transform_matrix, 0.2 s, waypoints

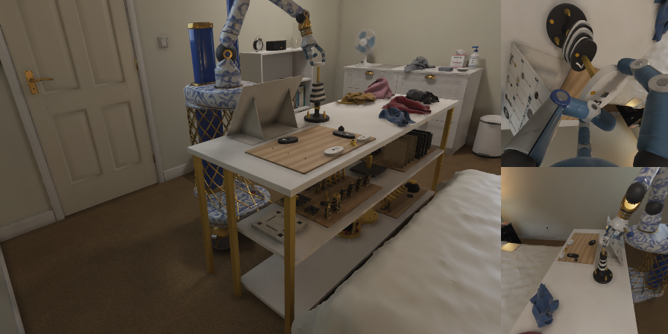R 350 369 1067, 33 0 -94, 94 1 33, 76, tips 0 28 99, 48 27 147, -48 27 147. Base. Camera 1458 -1053 1249, -70 59 -40, 66 75 -5
matrix: -0.006 0.942 0.335 0.350 1.000 0.008 -0.004 0.369 -0.007 0.335 -0.942 1.067; gripper: 0.076; thumb: 0.000 0.028 0.099; index: 0.048 0.027 0.147; middle: -0.048 0.027 0.147
base: 0.000 0.000 0.000

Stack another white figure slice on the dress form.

matrix: -0.006 0.942 0.335 0.350 1.000 0.008 -0.004 0.369 -0.006 0.335 -0.942 1.062; gripper: 0.061; index: 0.031 0.025 0.146; middle: -0.031 0.025 0.146
